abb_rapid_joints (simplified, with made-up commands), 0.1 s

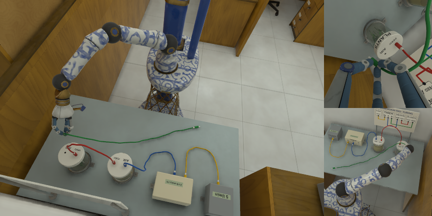R joints 64 61 44 62 -16 39 -52, 653 -400 213, 60 3 -80, 77 24 59, 11, tips 0 -21 146, 10 3 146, -9 3 146. Torso joints 572. Base. Camera 951 82 1102, -52 -4 -85, -19 98 7
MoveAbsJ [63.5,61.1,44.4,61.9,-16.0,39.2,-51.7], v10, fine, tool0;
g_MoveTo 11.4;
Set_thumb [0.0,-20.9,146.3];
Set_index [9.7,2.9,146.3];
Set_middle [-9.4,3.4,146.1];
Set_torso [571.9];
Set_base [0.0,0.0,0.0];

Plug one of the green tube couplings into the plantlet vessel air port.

MoveAbsJ [62.6,63.8,46.2,59.8,-12.8,35.9,-49.0], v150, fine, tool0;
g_MoveTo 0.0;
Set_thumb [0.0,-21.0,146.3];
Set_index [-1.0,1.9,141.7];
Set_middle [1.0,1.7,141.5];
Set_base [0.1,0.0,0.0];
